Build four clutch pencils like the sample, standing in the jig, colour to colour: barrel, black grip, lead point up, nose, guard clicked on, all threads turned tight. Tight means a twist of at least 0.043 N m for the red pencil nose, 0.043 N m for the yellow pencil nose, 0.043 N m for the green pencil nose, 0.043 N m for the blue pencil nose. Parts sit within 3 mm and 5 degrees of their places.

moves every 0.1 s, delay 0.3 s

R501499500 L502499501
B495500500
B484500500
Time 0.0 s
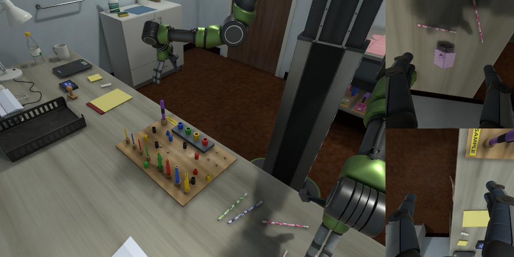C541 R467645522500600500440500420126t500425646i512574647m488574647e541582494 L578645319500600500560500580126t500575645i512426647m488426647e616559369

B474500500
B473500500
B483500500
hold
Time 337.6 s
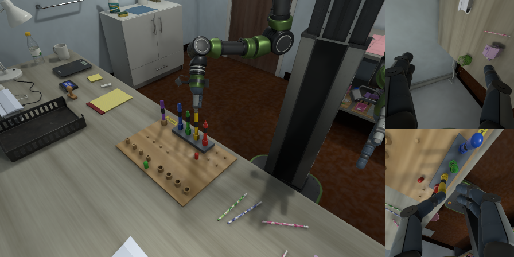C541 R504648455499600498508502600018t500485642i512520646m488520646e587595501 L593592337449551431530586541126t500575645i512426647m488426647e659595427

Rt500486506
R502513503t500485507
R502508502t500484507
R502502501t500484507
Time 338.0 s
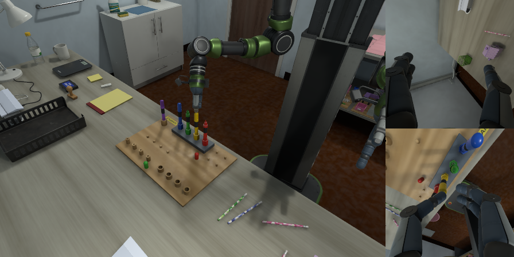C541 R504648455499600497508503600018t500485642i512520646m488520646e587595501 L593593337449551431530586541126t500575645i512426647m488426647e659596427

R501497501t500485505
R501495501
R501495501t500494501
Rt500499500
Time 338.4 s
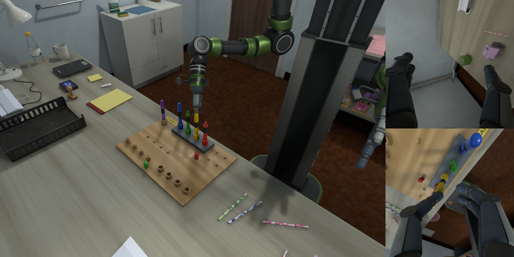C541 R504647455499600497508503600025t500478646i512520646m488520646e587595501 L593593337449551431530586541126t500575645i512426647m488426647e659596427

Rt500508497
Rt500510496
hold
hold
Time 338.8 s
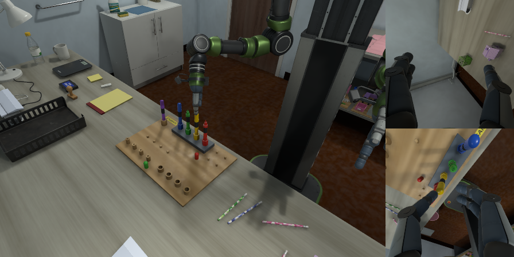C541 R504645456500600499508501600034t500468649i512520646m488520646e587595501 L592593337449551431531586541126t500575645i512426647m488426647e659596426

R500496493500497500500t500502500
R500493485500493500500
R500492474500487500500
R500495466500482500500
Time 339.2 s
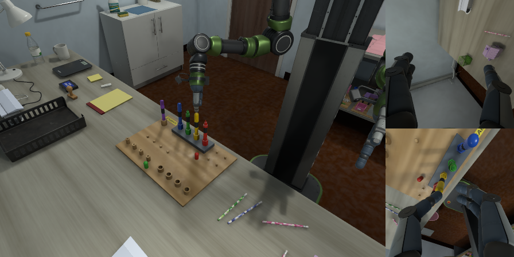C541 R504645456500600500508500600025t500478645i512520646m488520646e587595501 L593592337449551431531586541126t500575645i512426647m488426647e659596426

R499501460500479500500
R499508457500478500500t500501500
R499520457499478499500t500504498i500498499m500497499
R500531458499478499500t500501500i500501500m500500501
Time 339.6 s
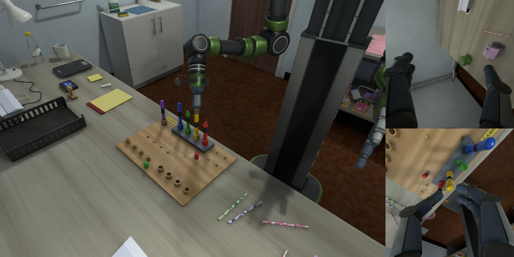C541 R504643448500600500496500600024t500479646i512520646m488520646e582595500 L593592337449551431531586541126t500575645i512426647m488426647e659596426

R501543464499481499500i500500501m500499500
R501551470500485500500i500500501
R501557480500489500500
R501556487499493500500
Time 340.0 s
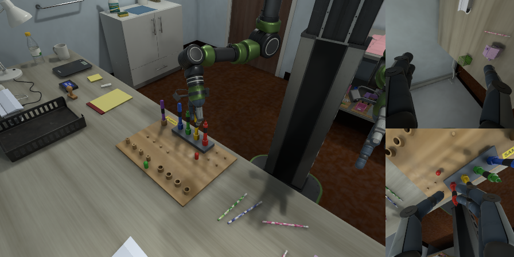C541 R504649434501600500470500595021t500481645i512519646m488519646e571596495 L593592337449551431531586541126t500575645i512426647m488426647e659596427

R501548494499496500500
R501535497
R500520500
hold
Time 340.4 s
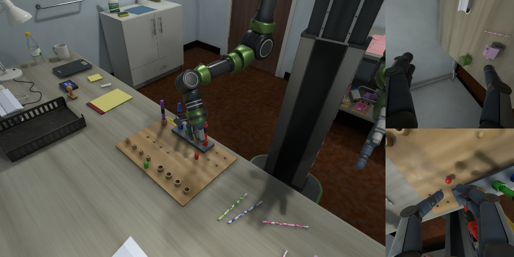C541 R504667425501600501456500590022t500480646i512519647m488519646e564595490 L593592337449551431531586541126t500575645i512426647m488426647e659596427

hold
hold
R502508501
R503517501499500501500
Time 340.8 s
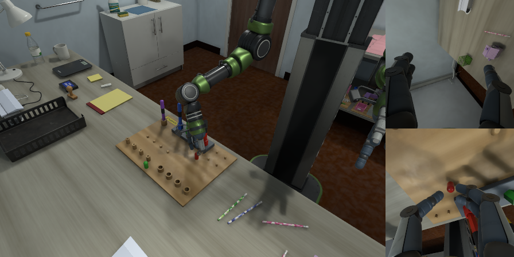C541 R504677424501600500455500589022t500480646i512519647m488519646e561595488 L593592337449551431531586541126t500575645i512426647m488426647e659596427

R503521501
R502519501
R501513500
R500508500
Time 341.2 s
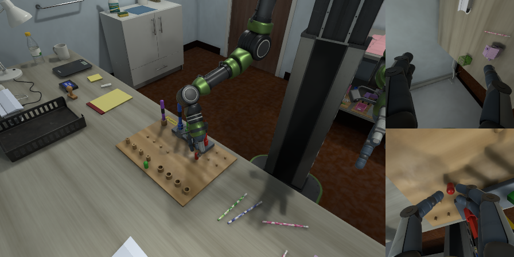C541 R504680424501600500455500589022t500480646i512519647m488519646e561594488 L593593337449551431531586541126t500575645i512426647m488426647e659596427

hold
hold
hold
Rt500505500i500496500m500496500
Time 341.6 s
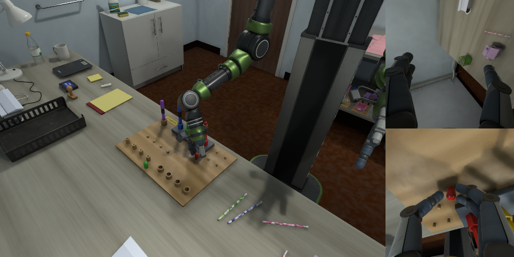C541 R504685424500600499455501589022t500480646i512519647m488519646e560594487 L593593337449551431531586541126t500575645i512426647m488426647e659596427

Ri500495500
Rt500505500i500495500m500495500
Rt500505500i500495500m500495500
Rt500505500i500495500m500495500
Rt500503500i500494500m500495500
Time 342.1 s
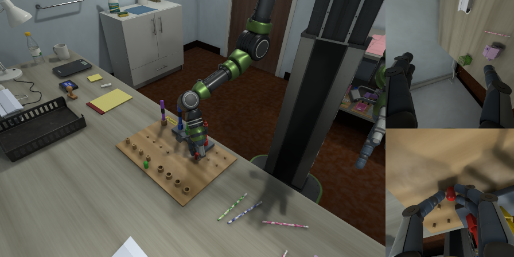C541 R504685424500600499455501589015t500484646i512516647m488516646e560594486 L593593337449551431531586541126t500575645i512426647m488426647e659596427

Rt500502499i500498499m500499499
R501500501t500506497i500497498m500497498
Rt500508496i500496497m500496497
R501498501t500507497m500495498
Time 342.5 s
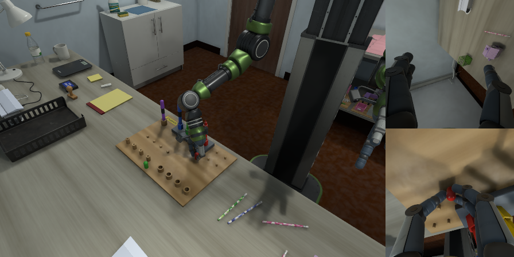C541 R504685424500600499455501589009t500486646i512512648m488513647e560594486 L593593337449551431531586541126t500575645i512426647m488426647e659596427

R500496500i500495498
R500492500
R501488501
R501486501
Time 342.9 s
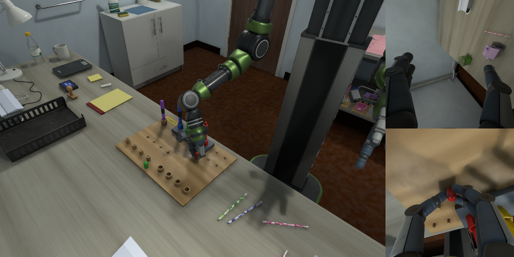C541 R504685424500600499455501589008t500488645i512512646m488513646e560594487 L593593337449551431531586541126t500575645i512426647m488426647e659596427

R501486501
hold
hold
hold
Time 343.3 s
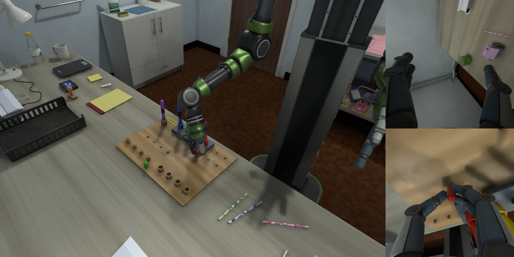C541 R504681424500600499455501589008t500488645i512512646m488513646e561594487 L593593337449551431531586541126t500575645i512426647m488426647e659596427

hold
R500488500
R501474501
R502456503500502500500
R503444505501505500500
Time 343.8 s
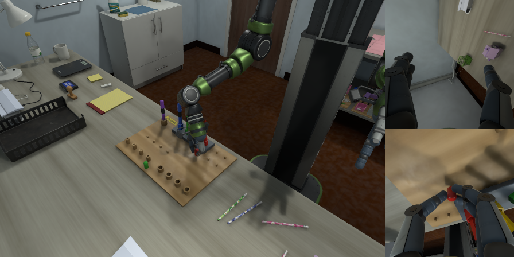C541 R504680424500600499455501589008t500488645i512512646m488513646e562595488 L593593337449551431531586541126t500575645i512426647m488426647e659596427

R505436509501509500500
R507435513501514500500
R512439520502521499500
R515447526502527499500
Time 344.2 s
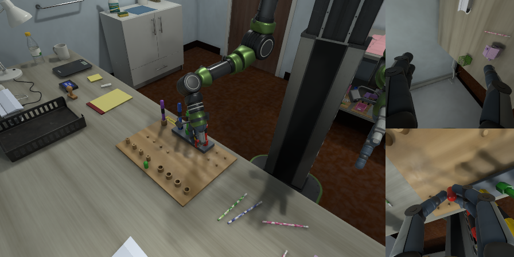C541 R505665425500600500457500591008t500488645i512512646m488513646e565595491 L593593337449551431531586541126t500575645i512426647m488426647e659596427

R517464530503532499500
R517481530502532499500
R514499524502526499500
R510509517501518499500
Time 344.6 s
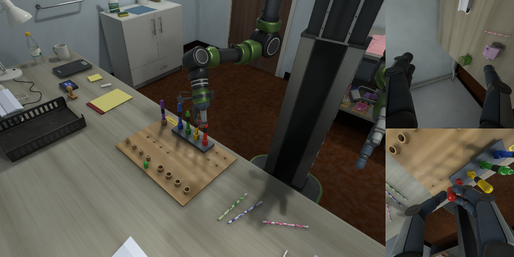C541 R508645432501600501481499598008t500488645i512512646m488513646e573596497 L593593337449551431531586541126t500575645i512426647m488426647e659596427

R505510509
R502507504501504500500
hold
hold
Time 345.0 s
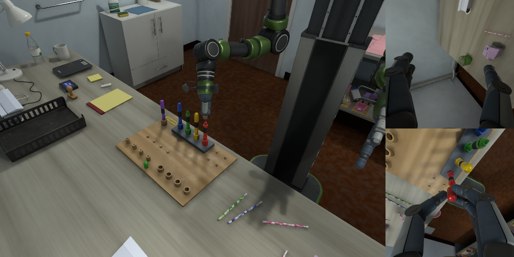C541 R513644439503600503510497599008t500488645i512512646m488513646e583595503 L593592337449551431531586541126t500575645i512426647m488426647e659596427

R501499501
hold
R501500501
R501501501499500501500
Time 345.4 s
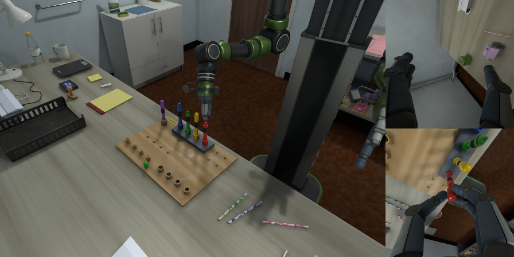C541 R513645440503600503512496599008t500488645i512512646m488513646e584595504 L593593337449551431531586541126t500575645i512426647m488426647e659596426

R500503501
R500505501
R501506501m500494498
R501506501
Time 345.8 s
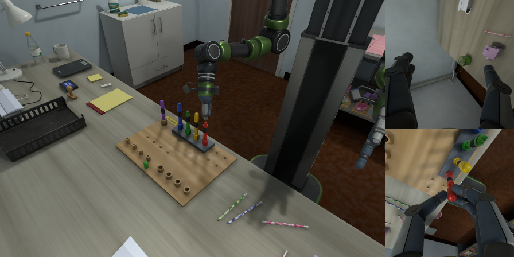C541 R513646440502600503512497599008t500488645i512512646m488513646e585595504 L593593337449551431531586541126t500575645i512426647m488426647e659596427

R501506501
R501506501
R501506500
R501506500
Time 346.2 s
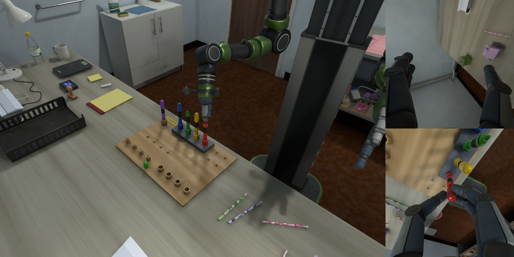C541 R513648440502600503512497599007t500488645i512512646m488513646e585595504 L593593337449551431531586541126t500575645i512426647m488426647e659596427

R500506500
R500506501
R500506501
R501505501
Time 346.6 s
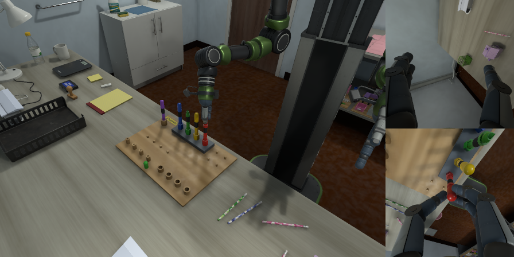C541 R513650440502600503512497599007t500488645i512512646m488513646e585595504 L593593337449551431531586541126t500575645i512426647m488426647e659596427

hold
R501502501
hold
hold
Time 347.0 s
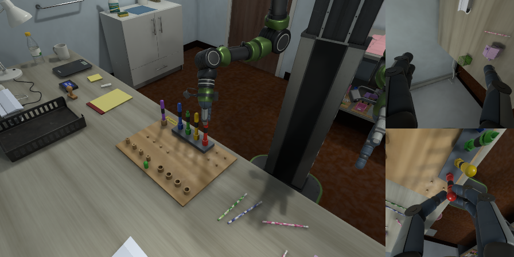C541 R513652440502600503512497599007t500488645i512512646m488513646e585595504 L593592337449551431531586541126t500575645i512426647m488426647e659596427

hold
Rt500503499i500497499m500497499
Rt500501500i500499500m500499500
R501498501t500498500i500502500m500502500
R501496500t500497500i500503500m500503500
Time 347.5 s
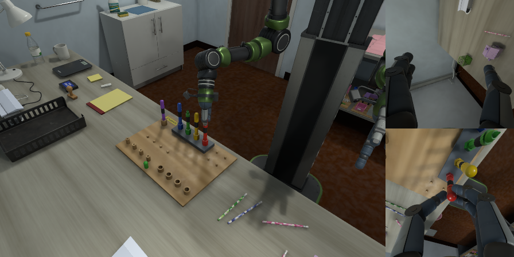C541 R513652440502600503512497599007t500488645i512512646m488513646e585595504 L593593337449551431531586541126t500575645i512426647m488426647e659596427

R501490500t500496500i500504500m500504500
R500484500t500494500i500506500m500506500
R500480501m500504500
R500482502t500496500
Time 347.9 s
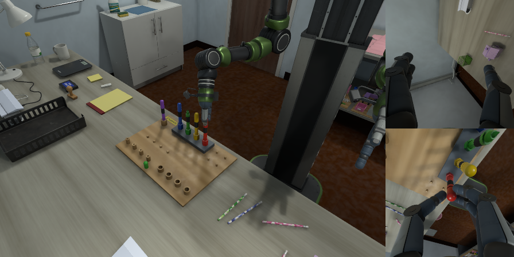C541 R513652440502600503512497599012t500485645i512514646m488515646e585595504 L593593337449551431531586541126t500575645i512426647m488426647e659596427

R501487507499497500500
R501494513499494501500
R501498518498492501500
R502500519498492501500
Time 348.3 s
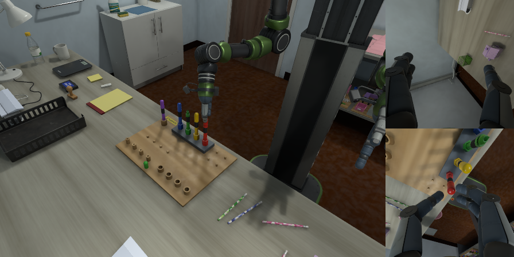C541 R513646440502600502512497599023t500480645i512520647m488520646e585595504 L593593337449551431531586541126t500575645i512426647m488426647e659596427

R501501514498494501500
R501503507
R500503502
R500504501
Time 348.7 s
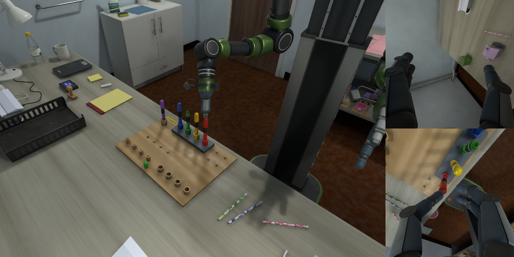C541 R513645446500600500503500600023t500479645i512520647m488520646e588594505 L593593337449551431531586541126t500575645i512426647m488426647e659596427

R500505501
R501507501
R502509501
R502512502
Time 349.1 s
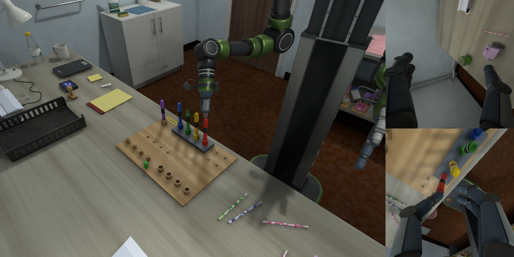C541 R513646446500600500501500600023t500479645i512520647m488520646e589594505 L593593337449551431531586541126t500575645i512426647m488426647e659596426

R502514502
R501516503t500495502
R501515503t500493504
R501514503t500491505
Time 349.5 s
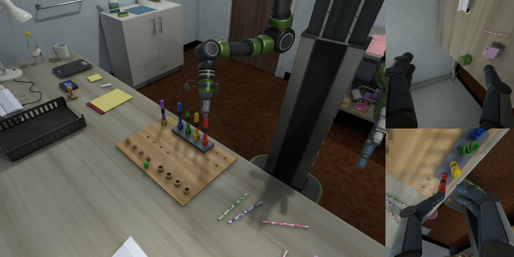C541 R513647446499600499501501600019t500483643i512520647m488520646e589594505 L593592337449551431531586541126t500575645i512426647m488426647e659596427

Rt500489506
Rt500487506
Rt500486506
Rt500485506
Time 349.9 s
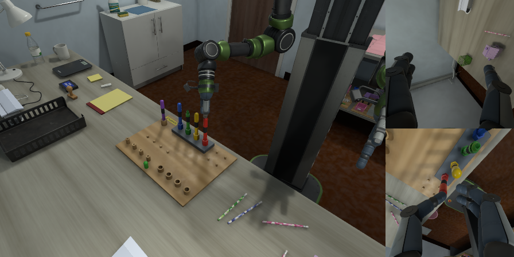C541 R512648446499600498501502600017t500486642i512520647m488520646e589594505 L593593337449551431530586541126t500575645i512426647m488426647e659596427

R502511503t500484506
R502504502t500484506
R502499502t500485506
R501495501t500488504
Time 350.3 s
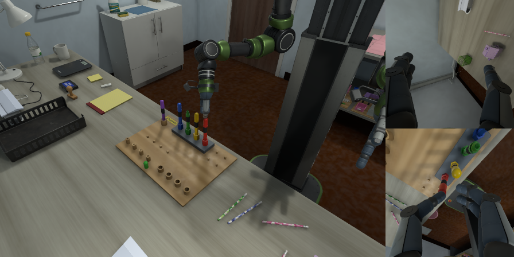C541 R512647446499600497501503600019t500483643i512520647m488520646e589594504 L593592337449551431530586541126t500575645i512426647m488426647e659596427

R501494501
Rt500496501
Rt500507498
Rt500510496
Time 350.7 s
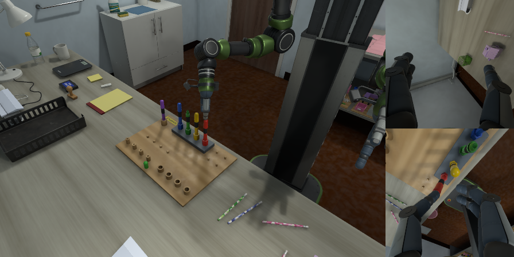C541 R513646447500600499501501600033t500470649i512520647m488520646e589594505 L593593337449551431531586541126t500575645i512426647m488426647e659596426

Rt500510496
hold
R499498500
R492492496500497500500t500501500
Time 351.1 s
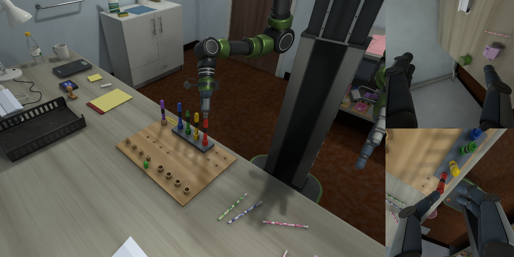C541 R513645446500600500501500600027t500475647i512520647m488520646e589594505 L593592337449551431531586541126t500575645i512426647m488426647e659596426

R483485491500493500500
R469480483500486500500
R458479477500481500500
R451480473500478500500
